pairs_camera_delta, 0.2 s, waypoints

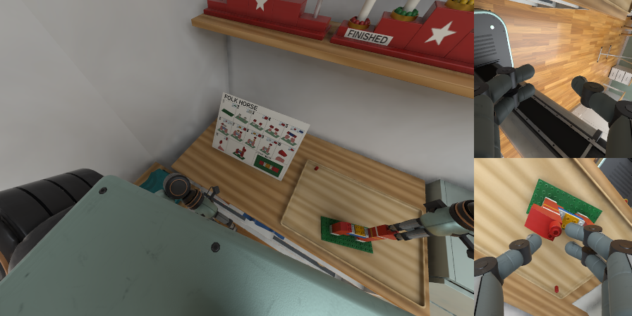R 487 209 462, -2 55 83, -97 19 -14, 25, tips 0 -21 145, 12 21 147, -12 21 147. L -31 240 555, 63 68 37, 62 -14 -77, 39, tips 0 29 146, 12 -28 147, -12 -28 147. Base. Camera 728, 0 -54 -84

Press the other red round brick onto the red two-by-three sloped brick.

R: position x=+0 y=-1 z=-1 rotation rx=+0.0 ry=-0.1 rz=+0.1 grip=-1 thumb thumb_x=+0 thumb_y=+0 thumb_z=+0 index index_x=+0 index_y=+0 index_z=+0 middle middle_x=+0 middle_y=+0 middle_z=+0 | L: position x=+0 y=+0 z=+0 grip=-1 thumb thumb_x=+0 thumb_y=+0 thumb_z=+0 index index_x=+0 index_y=+0 index_z=-1 middle middle_x=+0 middle_y=+0 middle_z=-1 | base forward=+0 left=+0 turn_left=+0.0
